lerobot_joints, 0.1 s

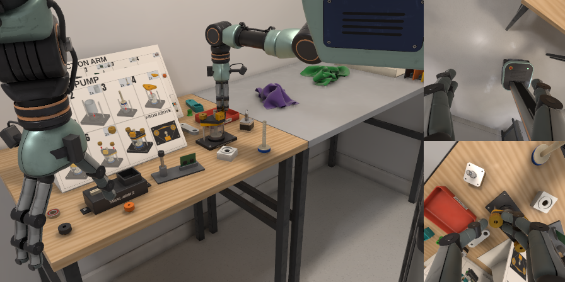R joints 26 26 65 23 -93 -128, 536 -446 120, 0 0 -100, -47 88 0, 23, tips 0 -20 145, 12 20 146, -12 21 147. L joints -40 133 126 -85 34 -41, 376 356 265, 0 0 -100, 0 -100 0, 126, tips 0 75 145, 12 -74 147, -12 -74 147. Torso joints 862. Base. Camera 4 639 586, 42 -79 -45, -89 -45 -5
{"right_j1.pos": 26.1, "right_j2.pos": 25.7, "right_j3.pos": 65.0, "right_j4.pos": 23.0, "right_j5.pos": -92.9, "right_j6.pos": -128.4, "right_grip.pos": 18, "right_thumb_x.pos": 0.0, "right_thumb_y.pos": -19.9, "right_thumb_z.pos": 145.3, "right_index_x.pos": 11.5, "right_index_y.pos": 19.8, "right_index_z.pos": 146.2, "right_middle_x.pos": -11.5, "right_middle_y.pos": 20.8, "right_middle_z.pos": 146.9, "left_j1.pos": -39.9, "left_j2.pos": 132.9, "left_j3.pos": 125.5, "left_j4.pos": -84.8, "left_j5.pos": 34.3, "left_j6.pos": -41.0, "left_grip.pos": 100, "left_thumb_x.pos": 0.0, "left_thumb_y.pos": 75.1, "left_thumb_z.pos": 145.4, "left_index_x.pos": 11.5, "left_index_y.pos": -74.1, "left_index_z.pos": 146.5, "left_middle_x.pos": -11.5, "left_middle_y.pos": -74.1, "left_middle_z.pos": 146.5, "t1.pos": 862.2, "forward.pos": 0.0, "left.pos": 0.0, "turn_left.pos": 0.0}

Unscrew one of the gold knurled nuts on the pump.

{"right_j1.pos": 25.9, "right_j2.pos": 25.8, "right_j3.pos": 65.3, "right_j4.pos": 23.0, "right_j5.pos": -93.2, "right_j6.pos": -99.8, "right_grip.pos": 19, "right_thumb_x.pos": 0.0, "right_thumb_y.pos": -19.4, "right_thumb_z.pos": 145.2, "right_index_x.pos": 11.5, "right_index_y.pos": 19.1, "right_index_z.pos": 146.0, "right_middle_x.pos": -11.5, "right_middle_y.pos": 21.4, "right_middle_z.pos": 146.8, "left_j1.pos": -39.9, "left_j2.pos": 132.9, "left_j3.pos": 125.6, "left_j4.pos": -84.8, "left_j5.pos": 34.3, "left_j6.pos": -40.9, "left_grip.pos": 100, "left_thumb_x.pos": 0.0, "left_thumb_y.pos": 75.2, "left_thumb_z.pos": 145.4, "left_index_x.pos": 11.5, "left_index_y.pos": -74.1, "left_index_z.pos": 146.5, "left_middle_x.pos": -11.5, "left_middle_y.pos": -74.1, "left_middle_z.pos": 146.5, "t1.pos": 862.2, "forward.pos": -0.1, "left.pos": -0.1, "turn_left.pos": 0.0}
